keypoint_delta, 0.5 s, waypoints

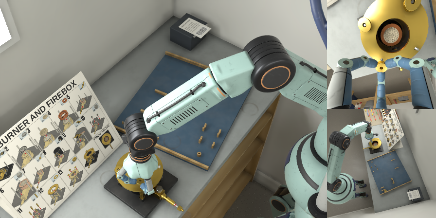R -70 1108 607, -4 100 -2, 100 4 0, 19, tips 0 -19 132, 16 8 132, -15 8 132. Base. Camera 1229, 0 78 62, 100 0 0

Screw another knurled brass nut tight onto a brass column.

R500514500515500500485498500t500503499i494497497m505497497
